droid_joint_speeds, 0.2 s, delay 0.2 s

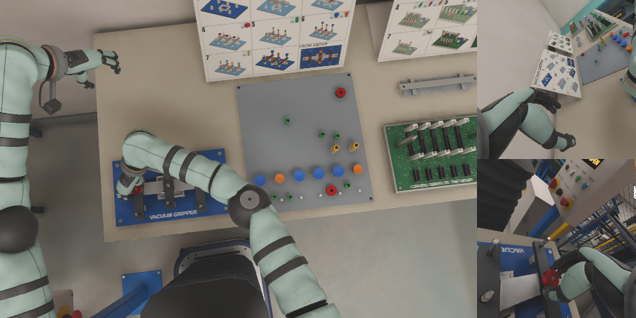R joints 80 3 -72 46 135 -84 -55, 439 142 60, 0 0 -100, -60 80 0, 25, tips 12 21 105, 20 59 105, 5 58 106. L joints 91 31 -43 35 118 -94 -12, 662 124 296, 0 0 -100, -49 87 0, 50, tips 13 -8 105, 20 -71 106, 5 -71 106. Torso joints 300. Base. Camera 308 -125 1042, 17 -2 -99, -15 -99 0

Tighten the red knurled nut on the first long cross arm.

[0.00, 0.64, -0.44, 1.30, -1.01, 1.59, 1.67, 0.92, 0.001, 0.050, -0.013, -0.002, -0.021, -0.007, 0.000, -0.027, -0.010, 0.00, 0.01, 0.00, 0.03, 0.00, 0.00, 0.02, 0.38, 0.000, 0.000, 0.000, 0.000, 0.000, 0.000, 0.000, 0.000, 0.000, -0.002, 0.000, 0.000, 0.00]
